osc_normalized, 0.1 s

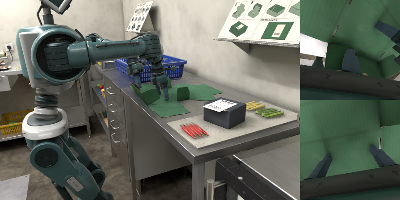R 525 24 16, 16 0 -99, -3 -100 0, 96. L 434 140 53, 8 -34 -94, 25 -90 35, 0. Base. Camera 34 -1045 402, 34 88 -33, 92 -38 -4

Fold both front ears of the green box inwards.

[0.000, 0.000, 0.000, 0.000, 0.000, 0.000, -0.75, 0.000, 0.000, 0.000, -0.001, 0.002, 0.005, 1.00, 0.000, 0.000, 0.000]
